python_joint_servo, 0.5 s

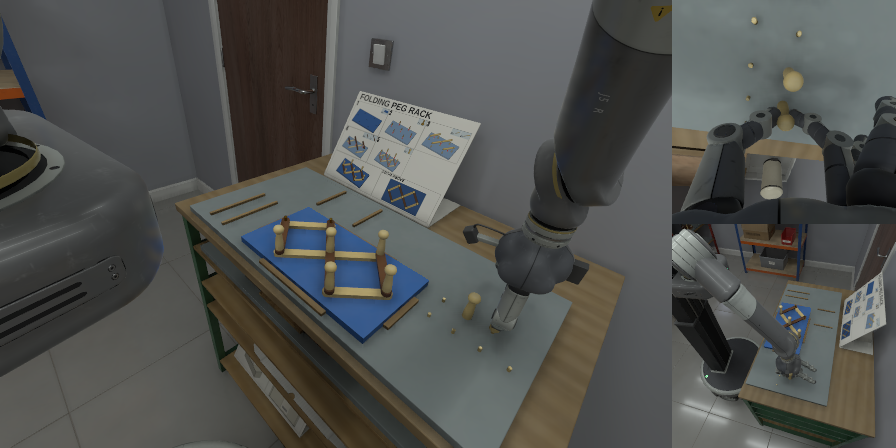R joints 55 62 27 91 -51 39 -18, 558 -337 69, 7 0 -100, 100 3 7, 7, tips 0 -16 175, 30 118 162, 0 15 177, -30 116 165. Torso joints 926. Base. Camera 67 -306 493, 69 46 -56, 59 -80 6
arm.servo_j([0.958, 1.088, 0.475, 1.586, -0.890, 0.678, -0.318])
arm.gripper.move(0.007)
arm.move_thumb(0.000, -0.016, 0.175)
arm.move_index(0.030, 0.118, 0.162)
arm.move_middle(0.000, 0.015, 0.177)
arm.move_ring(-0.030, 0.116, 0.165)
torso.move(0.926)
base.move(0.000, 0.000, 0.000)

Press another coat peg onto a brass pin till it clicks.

arm.servo_j([0.991, 0.936, 0.550, 1.665, -0.864, 0.780, -0.348])
arm.gripper.move(0.000)
arm.move_thumb(0.000, 0.004, 0.166)
arm.move_index(0.030, 0.103, 0.172)
arm.move_middle(0.000, -0.014, 0.162)
arm.move_ring(-0.030, 0.104, 0.172)
torso.move(0.925)
base.move(0.000, 0.000, -0.001)
